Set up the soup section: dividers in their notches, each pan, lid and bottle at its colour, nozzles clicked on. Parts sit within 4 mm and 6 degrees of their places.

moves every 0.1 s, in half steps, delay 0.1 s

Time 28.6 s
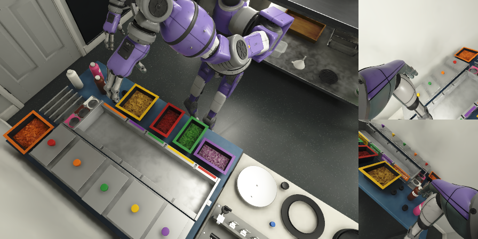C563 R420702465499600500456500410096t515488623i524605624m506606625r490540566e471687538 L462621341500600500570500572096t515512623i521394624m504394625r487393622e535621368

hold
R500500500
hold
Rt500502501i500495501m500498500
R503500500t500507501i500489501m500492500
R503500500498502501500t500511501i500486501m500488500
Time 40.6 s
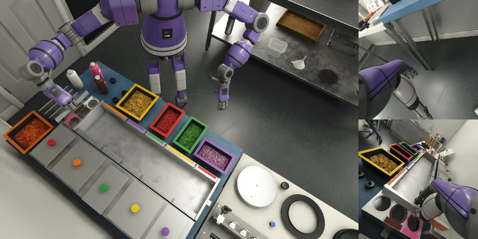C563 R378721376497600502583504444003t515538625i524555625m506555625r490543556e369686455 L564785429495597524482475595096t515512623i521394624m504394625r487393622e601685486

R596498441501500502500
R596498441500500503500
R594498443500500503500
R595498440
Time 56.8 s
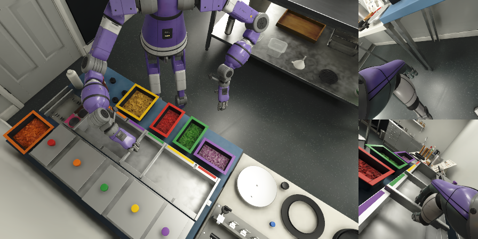C563 R447738335512599492583485446015t515532624i524561625m506562625r490541565e399698420 L564785429495597524482475595096t515512623i521394624m504394625r487393622e601685486

R448452530501500502500m500501500
R425470546
R414490552504502502500
R408500556
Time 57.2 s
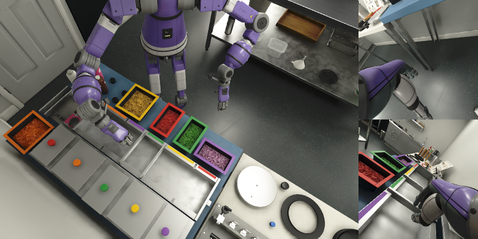C563 R435730342511599492583486446018t515530624i524563625m506563625r490540566e386694428 L564785429495597524482475595096t515512623i521394624m504394625r487393622e601685486

R409500555502500503500
R409500555
R406500555502500503500
R408502554
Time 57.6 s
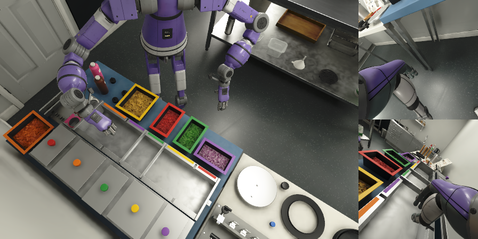C563 R415730354509599493583489446018t515530624i524563625m506563625r490540566e374688441 L564785429495597524482475595096t515512623i521394624m504394625r487393622e601685486

R408502554505500504500
R408502556
R408500556503500505500
R406500557
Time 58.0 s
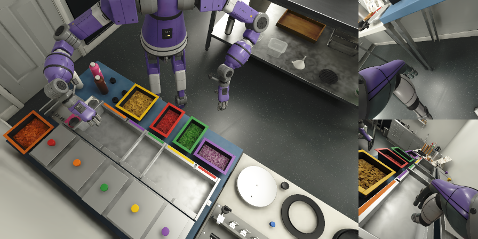C563 R396730366507600495583491445018t515530624i524563625m506563625r490540566e367681453 L564785429495597524482475595096t515512623i521394624m504394625r487393622e601685486

R408500556502502503500
R409502555503502505500
R408502554
R406502555505500504500
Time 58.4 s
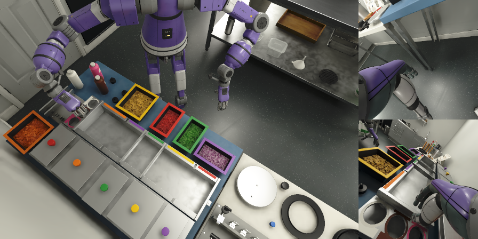C563 R376730378504600496583494444018t515530624i524563625m506563625r490540566e365681463 L564785429495597524482475595096t515512623i521394624m504394625r487393622e601685486

R408504556
R408504556503502505500
R409504555503502505500
R409508555
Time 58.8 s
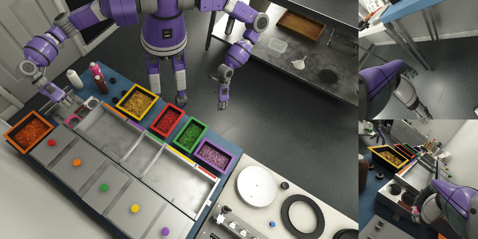C563 R357730390502600498583497444018t515530624i524563625m506563625r490540566e365680467 L564785429495597524482475595096t515512623i521394624m504394625r487393622e601685486

R412518553504500502500
R428542544503500505500
R448562530
R474562516
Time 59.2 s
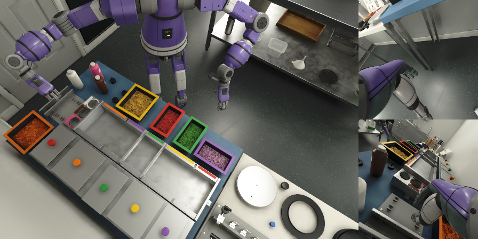C563 R340736400501600499583499444018t515530624i524563625m506563625r490540566e365679465 L564785429495597524482475595096t515512623i521394624m504394625r487393622e601685486

R490550507
R498528501
hold
hold
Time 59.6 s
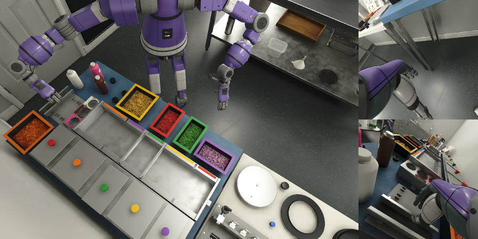C563 R338744402500600499583500444018t515530624i524563625m506563625r490540566e365681463 L564785429495597524482475595096t515512623i521394624m504394625r487393622e601685486

hold
R501522502
R501542502503502500500t500502500i500498500m500497500
R501548502t500503500i500499500m500498499
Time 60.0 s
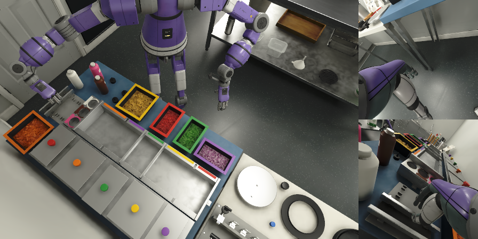C563 R338748402500600500582500443017t515530624i524563625m506563625r490540566e366683461 L564785429495597524482475595096t515512623i521394624m504394625r487393622e601685486

R500538500500500500500t501510498i499496499m500495498r500500498
R500522500t500501500i500501500m500499500r500499500
Rt501506498i500497499m500496499r500500499
Rt501513495i499493498m499493497r500500497
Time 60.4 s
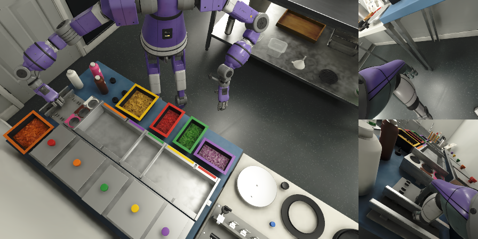C563 R338754402500600500582500443010t515535623i523561625m506559624r490540565e368685459 L564785429495597524482475595096t515512623i521394624m504394625r487393622e601685486

Rt501515495i499492498m499493497
Rt501514495i499494498m500493497r500500497
Rt502515494i499494498m500492497r500500497
Rt502516494i499493498m500491497
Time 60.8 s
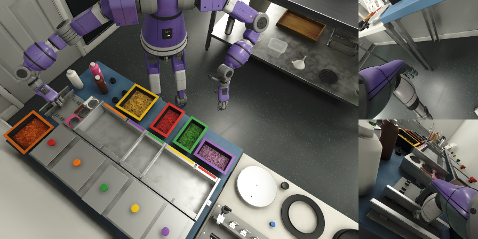C563 R338754402500600500582500443003t516539622i523557624m506557624r490540561e368685459 L564785429495597524482475595096t515512623i521394624m504394625r487393622e601685486

Rr500501497
Rt502517494i499492498m499491496r500501497
Ri499492497m499490495
R500496500t502518493r500501498
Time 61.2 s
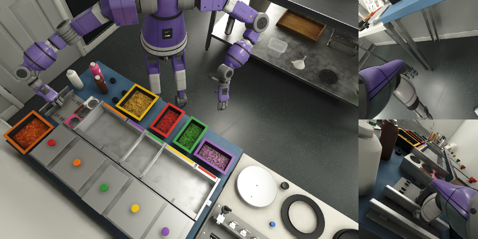C563 R338754402500600500582500443003t516538623i523556624m506556624r490541558e368685459 L564785429495597524482475595096t515512623i521394624m504394625r487393622e601685486

R502478499
R502452499
R503422500r500501499e480466537
R508402497
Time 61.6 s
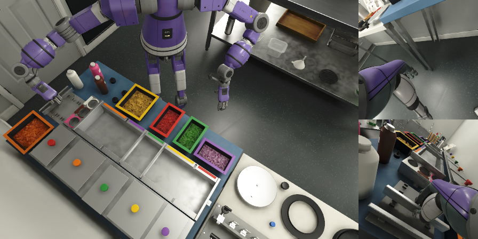C563 R338745402500600500582500443003t516539623i524556624m506556624r490542556e365681464 L564785429495597524482475595096t515512623i521394624m504394625r487393622e601686486

R526396484
R548410471
R571438459
R587462450500500500500
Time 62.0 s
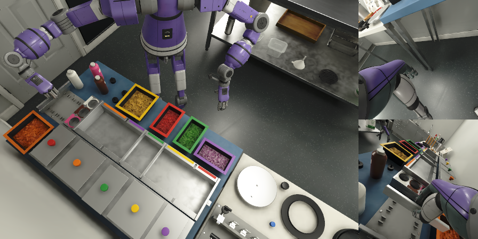C563 R348726396499600500582501443003t516539623i524556624m506556624r490543556e363677469 L564785429495597524482475595096t515512623i521394624m504394625r487393622e601686486

R594482445e500498493
R597492443500500500500
R599494442
R600494441
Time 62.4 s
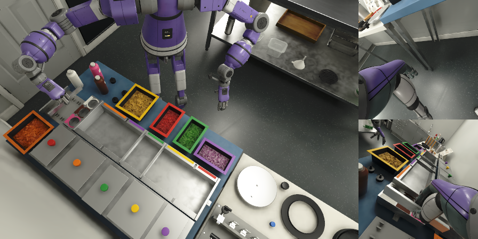C563 R368723384498600501582502443003t516539623i524557624m506556624r490543556e363676465 L564785429495597524482475595096t515512623i521394624m504394625r487393622e601686486

R599494439498500501500
R596496441e494464450
R586496448e494454450
R577496453
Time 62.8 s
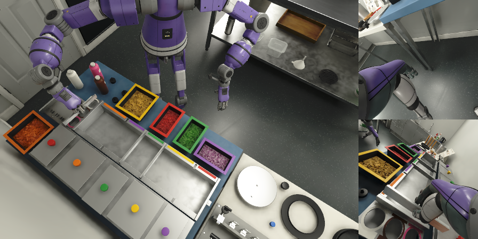C563 R388722372497600501582503443003t516539623i524557624m506556624r490543556e362669456 L564785429495597524482475595096t515512623i521394624m504394625r487393622e601686486

R567494457
R553496464e506474457
R542498470e513526471
R543498471498500501500e520556473
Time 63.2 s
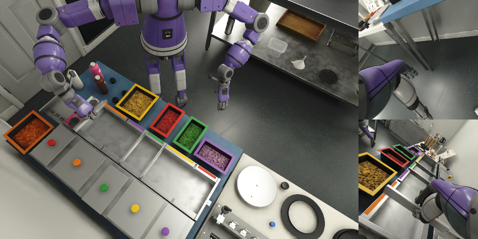C563 R400721365498600501582503443003t516539623i524557624m506556624r490543556e363664446 L564785429495597524482475595096t515512623i521394624m504394625r487393622e601686486

R545496470
R562498463
R581498452
R583520451
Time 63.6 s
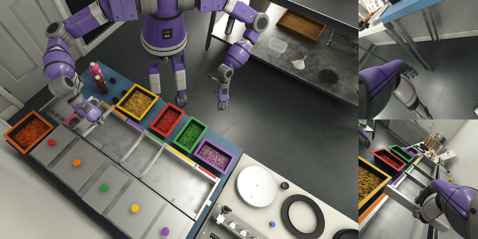C563 R413721357497600501582503443003t516539623i524557624m506556624r490543556e370677437 L564785429495597524482475595096t515512623i521394624m504394625r487393622e601686486

R567546460
R538556478
R514552492498500501500
R502532499
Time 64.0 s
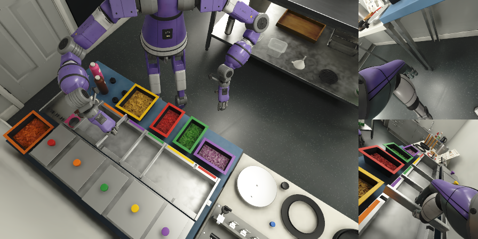C563 R422731351496600501582504443003t516539623i524557624m506556624r490543556e378685431 L564785429495597524482475595096t515512623i521394624m504394625r487393622e601686486

hold
hold
hold
R497510500502496499500
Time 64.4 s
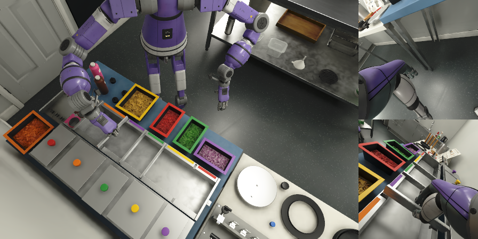C563 R422733351496600501582503443003t516539623i524557624m506556624r490543556e378686431 L564785429495597524482475595096t515512623i521394624m504394625r487393622e601686486

R497520500504492499500
R500522500
R501516502
R502508503502500499500
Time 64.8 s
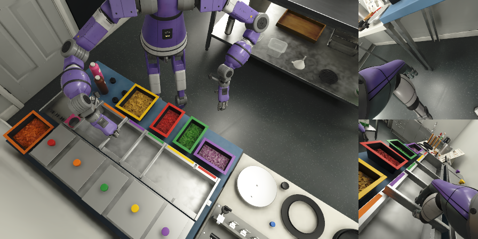C563 R422737351497600502584504446003t516539623i524556624m506556624r490543556e380688430 L564785429495597524482475595096t515512623i521394624m504394625r487393622e601686486

R505504507
R507506503
R506506498
R502508499496500491500
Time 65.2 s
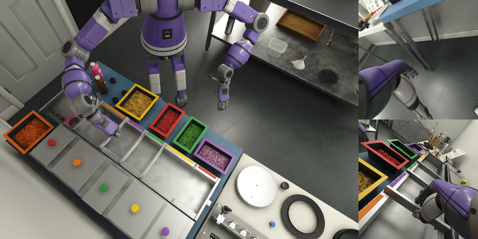C563 R423738351497600503584504447003t516538623i524556624m506556624r490543556e380688430 L564785429495597524482475595096t515512623i521394624m504394625r487393622e601686486

R496512501490500483500t501518493m499492496
R492516503488500479500
R492516503487500482500t500514495i499494498m500494497
R494510502492500489500t500505498i500498499m500498499
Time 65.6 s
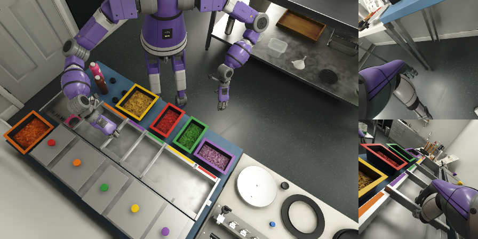C563 R422740352510599495584489447003t516538623i524556624m506556624r490543556e379691435 L564785429495597524482475595096t515512623i521394624m504394625r487393622e601686486

R498504501t500499500i500501500m500501500
Rt500498500i500501500
Rt500498500i500501500m500501500
Rt500498500i500502500m500502500
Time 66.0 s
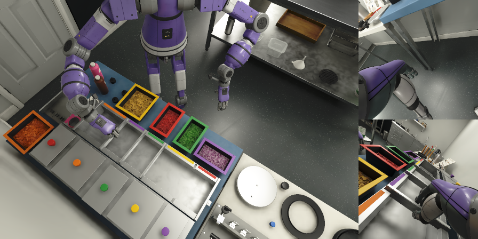C563 R422741352512599494584487447007t516536623i524558625m506558624r490543556e379691436 L564785429495597524482475595096t515512623i521394624m504394625r487393622e601686486

hold
hold
Rt500498500m500502500r500498504
Rt500497501i500501501r500499505
Ri500502501m500502501r500499505
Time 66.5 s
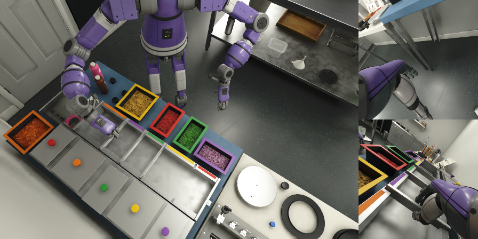C563 R422741352512599494584487447011t516534623i524560625m506560624r490541558e379691436 L564785429495597524482475595096t515512623i521394624m504394625r487393622e601686486

Rt499498501r500499506
Rr500499505
R500496500m500501500
R500478500r500500502
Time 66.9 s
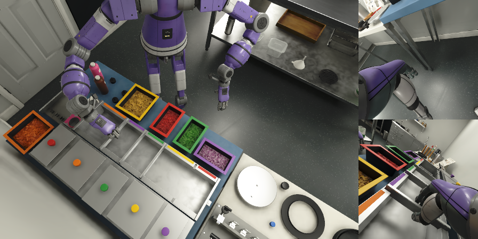C563 R422741352512599494584487447016t515531624i524562626m506562625r490540565e379691436 L564785429495597524482475595096t515512623i521394624m504394625r487393622e601686486

R495458503t500499500i500501500m500501500
R473448517m500501500
R446452534501502502500
R423472550502502503500
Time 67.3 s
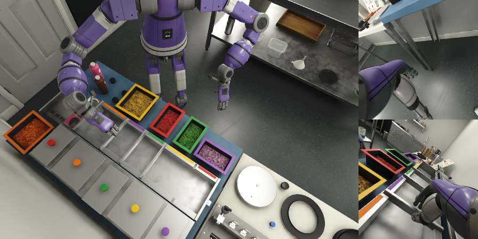C563 R419733354511599494584487447018t515530624i524563626m506563625r490540566e373685440 L564785429495597524482475595096t515512623i521394624m504394625r487393622e601686486

R411488558
R410500560502500503500
R408500561
R411500561503500505500
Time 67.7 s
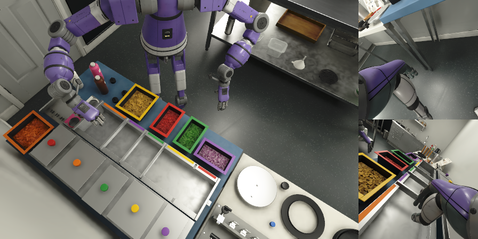C563 R400730366509599495583490446018t515530624i524563626m506563625r490540566e364673453 L564785429495597524482475595096t515512623i521394624m504394625r487393622e601686486

R407502562
R408502561505502504500
R405502563505502504500
R405502563503502505500
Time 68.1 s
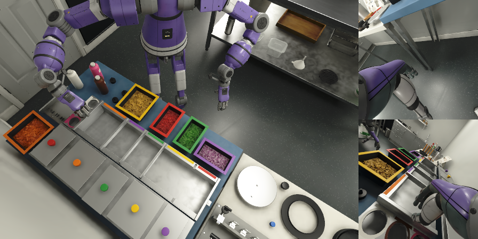C563 R381729379507600496583492445018t515530624i524563626m506563625r490540566e363675465 L564785429495597524482475595096t515512623i521394624m504394625r487393622e601686486

R405504563503502505500
R405504563503502505500
R408502561505502504500
R408502561505502504500e497490517
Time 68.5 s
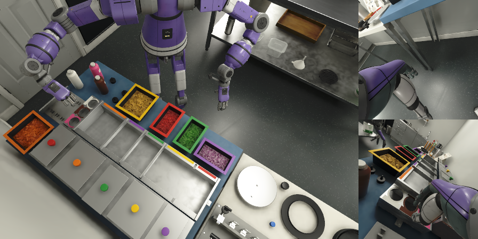C563 R362729392504600497583495444018t515530624i524563626m506563625r490540566e364677472 L564785429495597524482475595096t515512623i521394624m504394625r487393622e601686486

R405506563503502505500
R408510561503502505500
R413520560
R429542548505500504500
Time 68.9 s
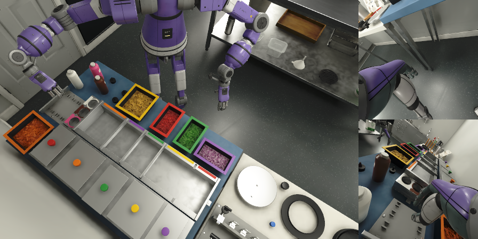C563 R342730405501600499582498443018t515530624i524563626m506563625r490540566e363675473 L564785429495597524482475595096t515512623i521394624m504394625r487393622e601685486

R451566535
R474566519
R489552508
R497530502
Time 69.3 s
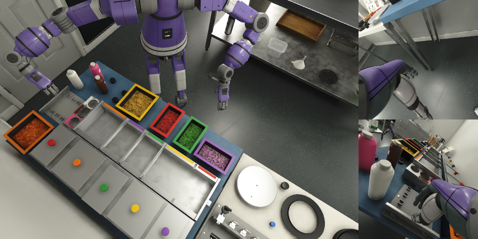C563 R333742411500600500582500443018t515530624i524563626m506563625r490540566e364678468 L564785429495597524482475595096t515512623i521394624m504394625r487393622e601685486

hold
hold
hold
R500522500
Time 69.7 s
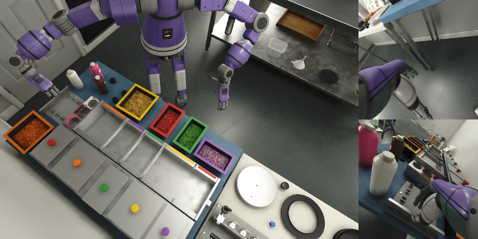C563 R333744412500600501582500443018t515530624i524563626m506563625r490540566e364678467 L564785429495597524482475595096t515512623i521394624m504394625r487393622e601685486

R500544500t500503500i500498500m500498500
R500546500t501506498i499497499m500498499r500500499
R500538500t500502500i500498500m500498500r500499500
R500522500r500499500
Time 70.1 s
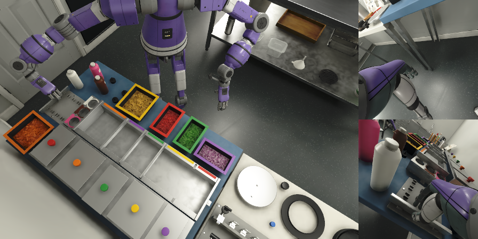C563 R333753412500600501582500443012t515534624i523560625m506561625r490540566e366682463 L564785429495597524482475595096t515512623i521394624m504394625r487393622e601685486

Rr500500501
Rr500501500
Rt500503500i500497500m500497500
Rt500505500i500494500m500495500
Rt500505500i500494500m500495500
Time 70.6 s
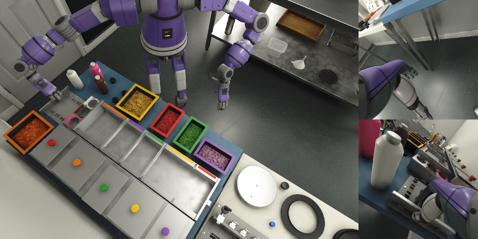C563 R333754412500600501582500443010t515534624i524559626m506559625r490540566e366682462 L564785429495597524482475595096t515512623i521394624m504394625r487393622e601685486

Rt500501500i500494500m500495500
Ri500499500m500497500
Rt501511497i499495498m500497498r500500499
Rt502520493i498492496m500494496r500500497
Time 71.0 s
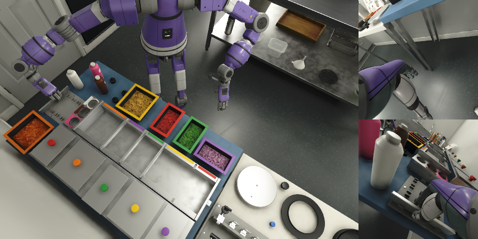C563 R333754412500600501582500443006t515534625i524555626m506555626r490541566e366682462 L564785429495597524482475595096t515512623i521394624m504394625r487393622e601685486

Rt503526490i497489495m499491495
Rt503524490m499490495r500500497
Ri497488495r500500497
hold
